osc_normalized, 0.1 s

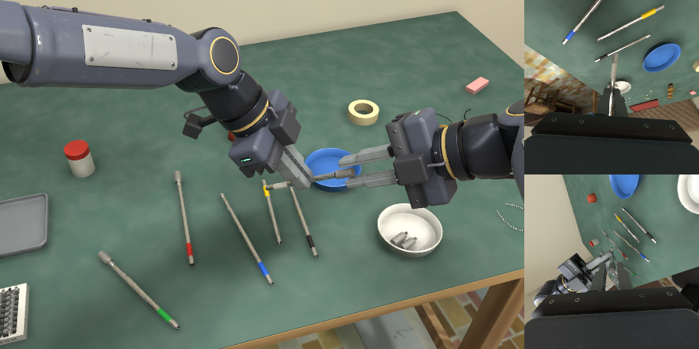R 630 -145 172, 0 85 -53, -33 -50 -80, 19. L 627 -75 137, 17 -51 -84, 98 9 15, 7. Camera 131 -233 655, 65 29 -70, 38 -92 -2

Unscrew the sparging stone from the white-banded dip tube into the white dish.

[-0.003, 0.002, -0.001, -0.001, 0.290, -0.184, 0.66, 0.000, 0.000, 0.000, 0.000, 0.000, 0.000, 1.00]
